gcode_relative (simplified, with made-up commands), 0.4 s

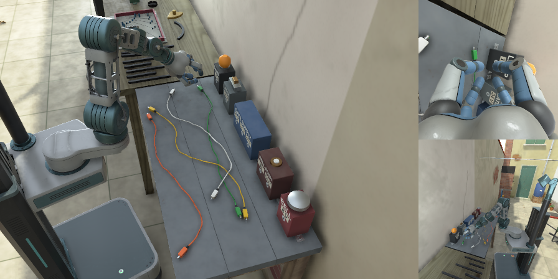R 644 125 107, 69 2 -72, 52 -70 49, 32, tips 0 -25 158, 26 0 158, 0 26 158, -26 0 158. Camera 48 -985 990, 36 60 -71, 86 -52 0

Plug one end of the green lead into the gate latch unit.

G91 G1 X39.3 Y14.2 Z-43.1 A-0.3 B-0.3 C-1.5 S0.0
M100 (thumb) 0.0 9.9 -6.5
M100 (index) -16.2 0.0 -10.7
M100 (middle) 0.0 -16.2 -10.7
M100 (ring) 16.2 0.0 -10.7
